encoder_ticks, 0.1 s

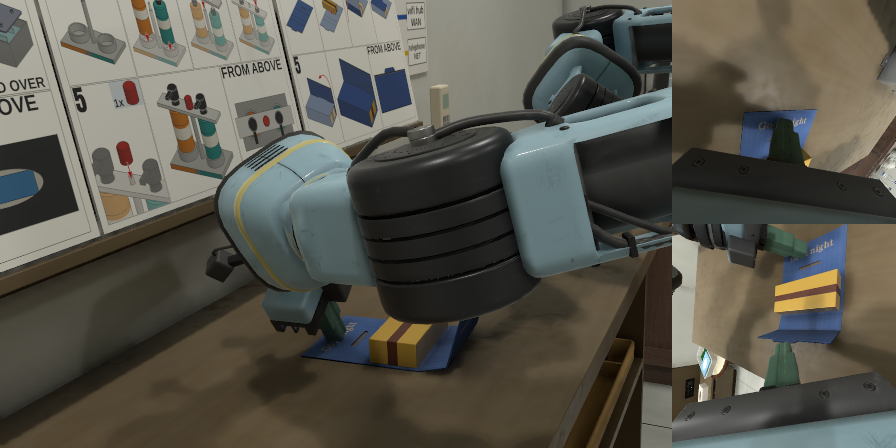R joints 121 25 -103 126 -136 53 -71, 428 55 80, 36 57 -74, 27 -82 -50, 0. L joints 109 30 -88 75 107 -59 37, 607 79 16, 0 -56 -83, 1 -83 56, 0. Torso joints 333. Base. Camera 241 799 353, 43 -87 -26, -90 -42 -7
3423,2329,877,3487,506,2654,1236,0,3287,2386,1042,2897,3266,1371,2469,0,333,0,0,2048

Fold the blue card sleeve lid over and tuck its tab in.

3388,2329,861,3458,400,2649,1229,0,3284,2384,1040,2894,3266,1370,2467,0,333,0,0,2048
